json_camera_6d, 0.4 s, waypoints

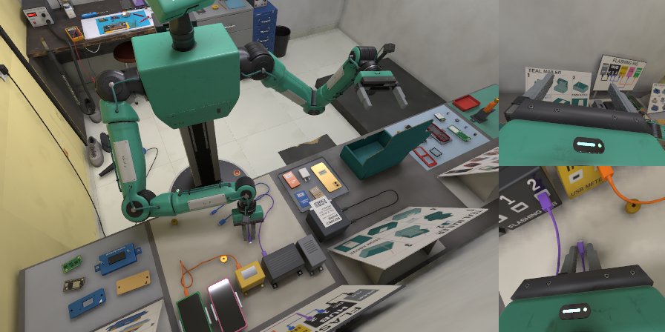R 0 269 1007, 6 90 42, -99 12 -11, 21. L 416 -188 804, 14 88 -46, -98 7 -16, 110. Base. Camera 1816, 2 -57 -82
{"right": {"position": [0.000, 0.269, 1.007], "rotation": [0.150, 0.410, -0.900, -0.987, 0.121, -0.109], "gripper": 0.021}, "left": {"position": [0.416, -0.188, 0.804], "rotation": [0.111, -0.474, -0.873, -0.984, 0.069, -0.162], "gripper": 0.110}, "base": [0.000, 0.000, 0.000]}

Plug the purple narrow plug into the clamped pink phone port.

{"right": {"position": [0.002, 0.270, 1.008], "rotation": [0.152, 0.414, -0.897, -0.986, 0.120, -0.111], "gripper": 0.021}, "left": {"position": [0.416, -0.188, 0.804], "rotation": [0.110, -0.474, -0.873, -0.984, 0.069, -0.161], "gripper": 0.110}, "base": [0.000, 0.000, 0.000]}
